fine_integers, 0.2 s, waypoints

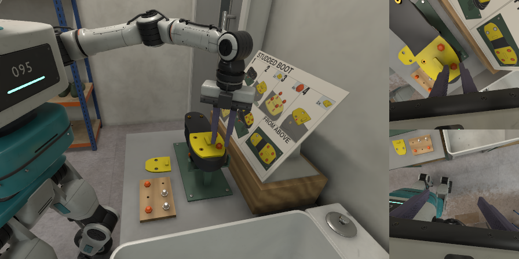R 235 -229 446, 0 0 -100, 0 -100 0, 128. L 587 110 189, 0 0 -100, 99 -17 0, 27. Base. Camera 549 -387 536, -7 84 -54, 99 12 6
23548,-22924,44648,31416,-7,-7,12800,58716,11010,18904,23986,20245,33,2693,0,0,0

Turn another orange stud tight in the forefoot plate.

23490,-22993,44652,31413,-12,-14,12800,58685,10950,18849,13085,28539,-78,2693,-29,-3,2
